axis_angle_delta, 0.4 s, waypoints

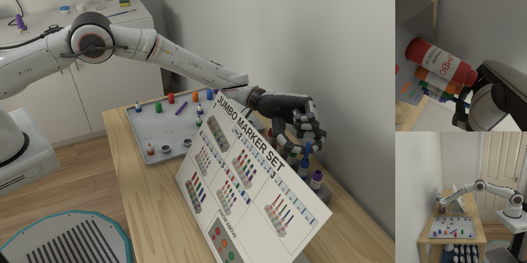R 687 -583 139, -48 -86 -18, 87 -49 2, 0, tips 24 53 155, 26 77 157, 9 64 91, -14 60 81, -31 59 73. Base. Camera 130 -900 715, 44 63 -64, 79 -61 -6

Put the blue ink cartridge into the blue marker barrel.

position: 0.1 0.0 -1.6; rotation: -0.58 -0.08 0.81 0.2; thumb: 0.0 -0.1 0.0; index: 0.0 0.1 0.0; middle: 0.0 0.0 0.0; ring: 0.0 0.1 -0.1; little: 0.1 0.0 0.0
base: 0.0 0.0 0.0
